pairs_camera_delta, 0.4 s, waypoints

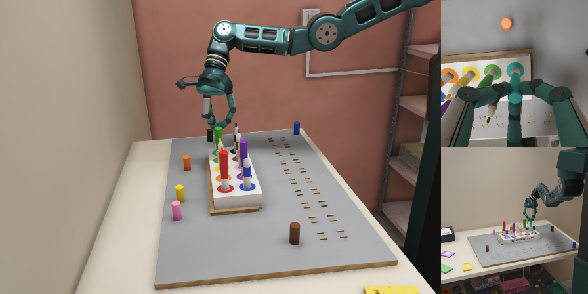R -11 -66 996, 6 91 40, 51 -38 77, 13, tips 0 -14 151, 14 8 151, -13 8 151. Camera 498, -6 -91 -41

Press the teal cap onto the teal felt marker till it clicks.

position x=+2 y=-8 z=-3 rotation rx=+0.1 ry=+0.4 rz=-1.0 grip=+1 thumb thumb_x=+0 thumb_y=+23 thumb_z=-14 index index_x=-29 index_y=-16 index_z=-21 middle middle_x=+30 middle_y=-17 middle_z=-22
